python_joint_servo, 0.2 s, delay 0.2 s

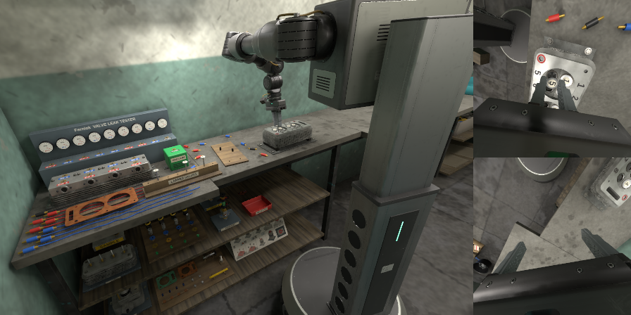R joints 123 35 -127 123 -62 14 -158, 450 -260 1102, 0 0 -100, 48 88 0, 110. L joints 89 17 -113 91 -67 10 89, 483 132 930, -20 -5 -98, 95 24 -21, 22. Torso joints 838. Base. Camera -598 597 1341, 87 -19 -45, -24 -97 -6
right.servo_j([2.149, 0.606, -2.214, 2.152, -1.078, 0.241, -2.763])
right.gripper.move(0.110)
left.servo_j([1.550, 0.289, -1.970, 1.584, -1.168, 0.181, 1.545])
left.gripper.move(0.022)
torso.move(0.838)
base.move(0.000, 0.000, 0.000)

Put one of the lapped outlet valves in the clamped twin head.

left.servo_j([1.506, 0.282, -1.982, 1.564, -1.146, 0.148, 1.532])
left.gripper.move(0.032)
